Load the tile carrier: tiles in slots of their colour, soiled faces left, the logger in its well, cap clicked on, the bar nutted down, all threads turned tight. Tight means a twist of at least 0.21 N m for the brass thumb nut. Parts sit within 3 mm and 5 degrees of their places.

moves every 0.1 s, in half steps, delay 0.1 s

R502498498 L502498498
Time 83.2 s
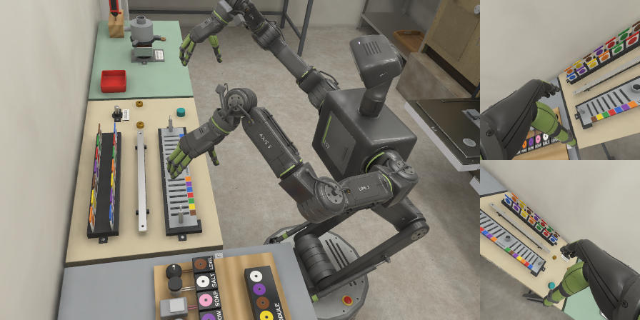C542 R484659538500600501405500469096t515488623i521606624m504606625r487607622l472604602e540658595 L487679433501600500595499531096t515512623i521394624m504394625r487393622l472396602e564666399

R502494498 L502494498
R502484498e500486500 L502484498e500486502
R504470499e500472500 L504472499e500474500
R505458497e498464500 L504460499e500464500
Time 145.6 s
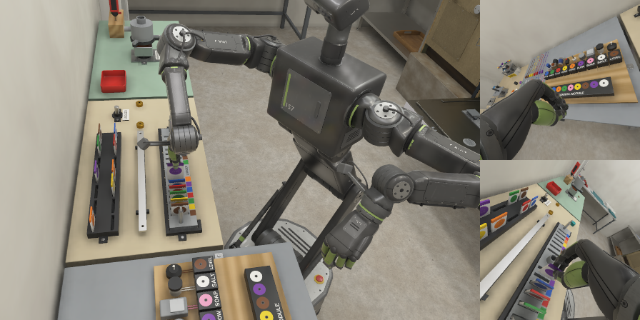C542 R471710466499600505479495598000t516539624i524554625m506554625r490542556l478542551e467631504 L570686373500600500575500567000t515458624i524450625m506450625r490458560l478460555e664646399

R501504504
hold
hold
hold
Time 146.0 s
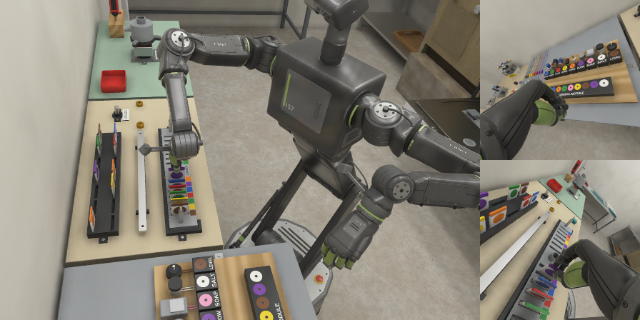C542 R471713466499600505479495598000t516539624i524554625m506554625r490542556l478542551e467633504 L570687373499600500575500567000t515458624i524450625m506450625r490458560l478460555e664646399

R498506502500498500500t500507497i499496498m500496498r500501499
R498512502500494498500t500505499i499497499m500497499r500501500
R500518502t500503499i499498499m500498499l501499501
R499522504t500502500r500499502l501499502
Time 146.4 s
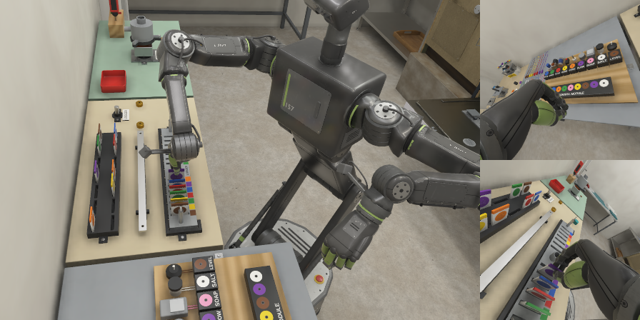C542 R471715466500600505477495597001t515539624i524554625m506554625r490543556l478542551e467634504 L570687373500600500575500567000t515458624i524450625m506450625r490458560l478460555e664646399

R499524504m500499499r500499503l501499503
R501520504496500499500t500501500i500499500m500499500r500499503
R501510504484500497500r500499503l500499503
R499500506473500495500m500499500r500499503
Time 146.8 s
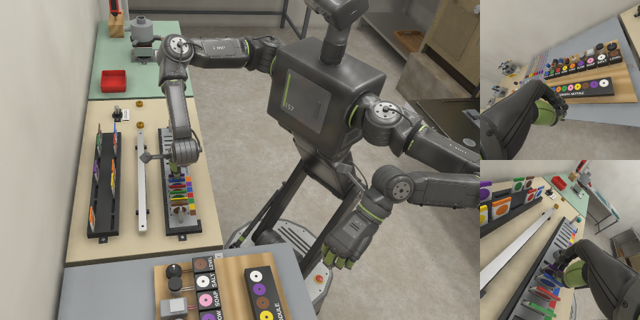C542 R471720466500600503476497597002t515538624i523554625m506554625r490542559l479541554e467637503 L570687373500600500575500567000t515458624i524450625m506450625r490458560l478460555e664646399

R499498506478500496500l500499502
Rr500500502
Rl501500501
Rt501501500l501500501
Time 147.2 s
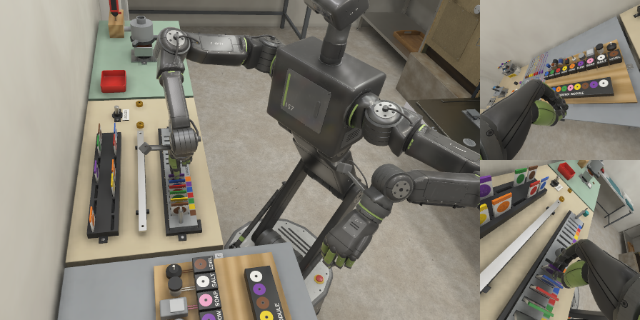C542 R471720466503600491476509597002t515537625i524554625m506554625r490541562l478539556e464635510 L570686373499600500575500567000t515458624i524450625m506450625r490458560l478460555e664646399

Rr500500501
Rt500501499l500500501
hold
Rt500499500i500501500m500501500
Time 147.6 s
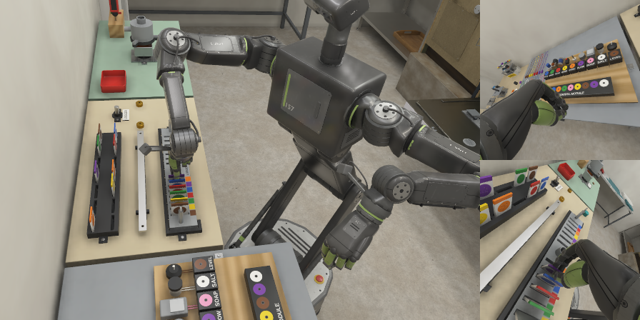C542 R471720466503600491476509597002t516537625i524554625m506554625r490541563l479540557e464635510 L570687373500600500575500567000t515458624i524450625m506450625r490458560l478460555e664646399

Rt500498500
Rt500498500
Rt500498500i500501500
Rt500499500m500501500
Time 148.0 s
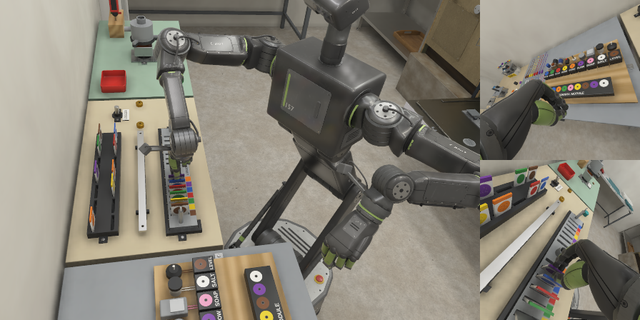C542 R471720466503600491476509597005t515535624i524555625m506555625r490541563l478540558e464636510 L570687373500600500575500567000t515458624i524450625m506450625r490458560l478460555e664646399

Rt500501500
Ri500501500
Rm500501500
hold
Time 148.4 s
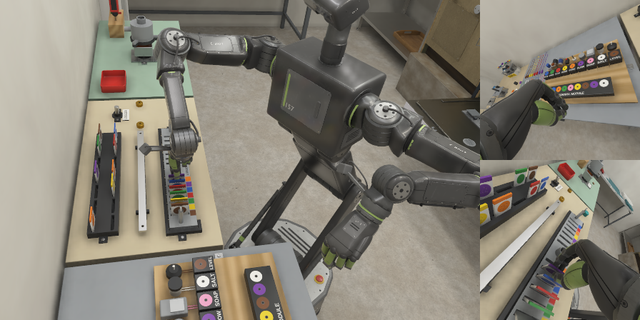C542 R471720466503600491476509597006t515535624i524556625m506556625r490541563l478540558e464636510 L570687373500600500575500567000t515458624i524450625m506450625r490458560l478460555e664646399

Ri500501500
Rm500501500
hold
Ri500501500
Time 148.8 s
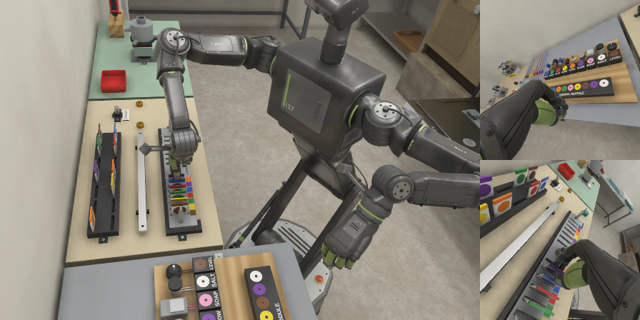C542 R471720466503600491476509597007t515535624i524557625m506557625r490541563l478540558e464636510 L570687373500600500575500567000t515458624i524450625m506450625r490458560l478460555e664646399

Rm500501500
hold
R499476504500496500500t500495500i500505500m500506500r500500502l500500502
R499438504500490500500
R491426494500476500500
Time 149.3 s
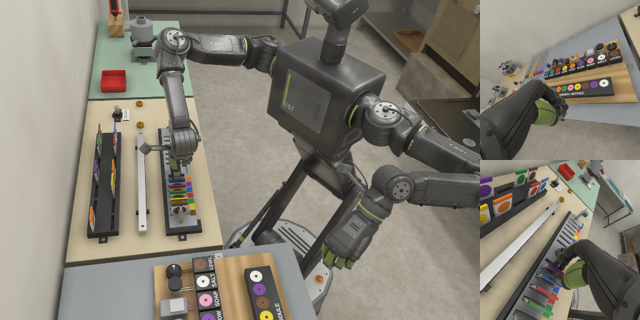C542 R471718466503600491475509596010t515534624i524559625m506559625r490541564l478539558e464634511 L570687373500600500575500567000t515458624i524450625m506450625r490458560l478460555e664646399

R474442478502456502500r500499501
R450468462501442504500
R428488443501440504500e511494478
R415498432501440504500e512500470
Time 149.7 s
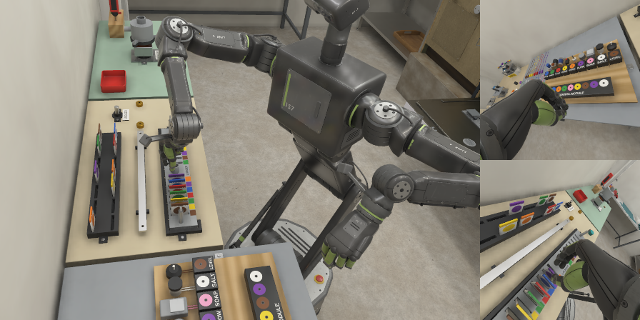C542 R465706461504600493448508585017t515531624i524563625m506563625r490540566l478540560e465628511 L570686373499600500575500567000t515458624i524450625m506450625r490458560l478460555e664646399

R412502430501438504500
R412502430501438504500
R412502432501438506500
R412500432499438506500
